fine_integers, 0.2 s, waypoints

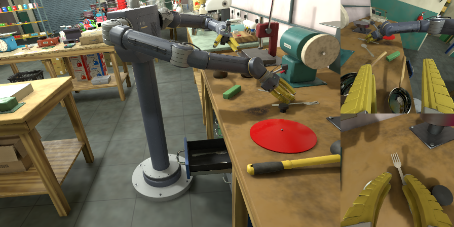R 927 -9 359, 75 17 -64, 10 -98 -15, 30. L 500 232 531, 44 -85 -30, -79 -52 32, 110. Camera 1074 -1153 885, -54 70 -46, 82 56 -12
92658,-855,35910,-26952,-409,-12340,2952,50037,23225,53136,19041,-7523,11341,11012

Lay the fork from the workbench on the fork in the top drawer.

91145,-1644,35710,-26944,-371,-12304,2875,50056,23196,53129,19040,-7525,11337,11015
